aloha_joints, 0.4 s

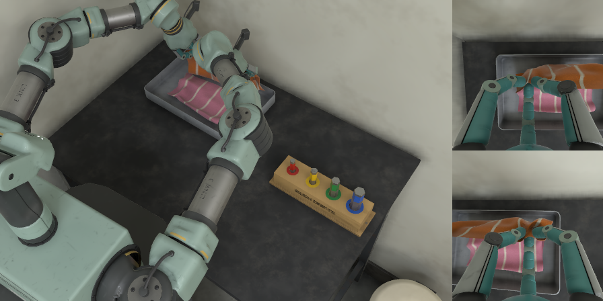R joints 98 -1 -105 55 -123 74 -14, 724 33 121, 54 4 -84, -47 -82 -34, 6, tips 0 -12 147, 15 9 142, -1 3 146. L joints 103 22 -115 57 -100 70 -50, 737 203 123, 40 -3 -91, 38 -91 20, 5, tips 0 15 145, 12 -5 144, -3 1 144. Torso joints 305. Base. Camera -114 -519 1153, 47 35 -81, 54 -84 -5
[1.803, 0.377, -2.004, 0.991, -1.746, 1.219, -0.865, 0.03, 0.000, 0.015, 0.145, 0.012, -0.005, 0.144, -0.003, 0.001, 0.144, 1.713, -0.015, -1.837, 0.956, -2.140, 1.284, -0.242, 0.04, 0.000, -0.012, 0.147, 0.015, 0.009, 0.142, -0.001, 0.003, 0.146, 0.305, 0.000, 0.000, 0.000]

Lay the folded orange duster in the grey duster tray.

[1.750, 0.366, -2.055, 0.990, -1.672, 1.397, -0.973, 0.00, 0.000, 0.004, 0.139, 0.000, 0.000, 0.137, 0.012, 0.008, 0.134, 1.653, -0.032, -1.847, 0.953, -2.011, 1.421, -0.347, 0.04, 0.000, 0.005, 0.138, 0.007, 0.004, 0.138, 0.018, -0.011, 0.131, 0.305, 0.000, 0.000, 0.000]
